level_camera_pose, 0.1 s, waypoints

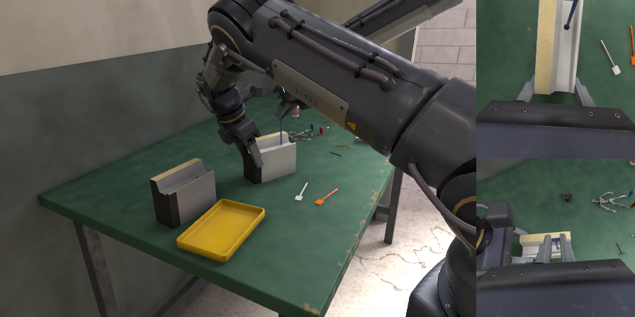R 100 233 818, -36 71 61, 86 0 51, 14. L 18 342 788, 33 93 19, 51 0 -86, 56. Camera 405, -2 40 92, 100 5 0
R525558454464571561586500551014 L505585447533593519551500414056

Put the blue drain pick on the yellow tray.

R525556454463571561586500552000 L505585447532593519551500414046
